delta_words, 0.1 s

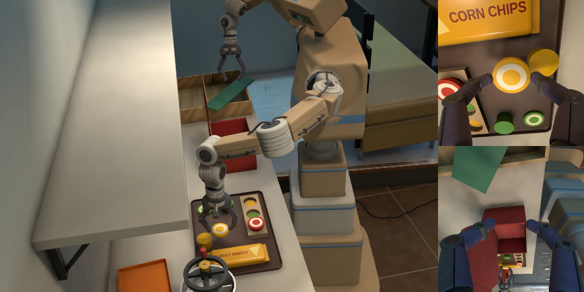R -38 1009 1978, -2 94 -34, 100 0 -6, 42, tips 0 -30 146, 0 29 146. L -106 1158 1210, 0 100 0, -100 0 -2, 53, tips 0 36 146, 0 -34 146. Base. Camera 2049, -5 57 82, 100 9 0

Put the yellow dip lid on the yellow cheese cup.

R right 0 open 1t500500501i500500500 L left 16 down 2 near 3 tipaway 0 close 15t500497499i500505499 B500500500
